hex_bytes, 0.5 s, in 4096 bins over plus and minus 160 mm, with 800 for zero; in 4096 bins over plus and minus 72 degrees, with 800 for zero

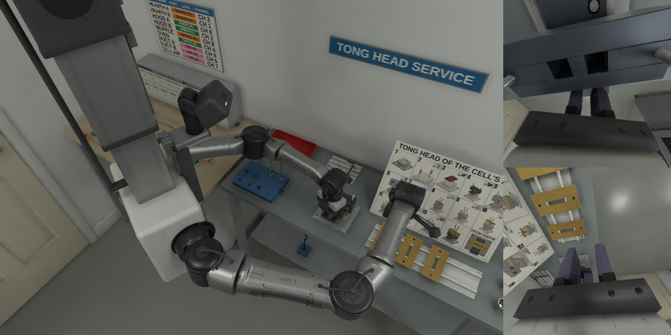R 364 1008 615, 0 100 0, -57 0 -82, 28. L 195 1136 783, 0 100 0, 56 0 -83, 16. Base. Camera 1215, -6 74 67, 100 8 0

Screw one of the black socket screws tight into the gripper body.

800800800800800800B488048037FE8047FF81CFFF800800800
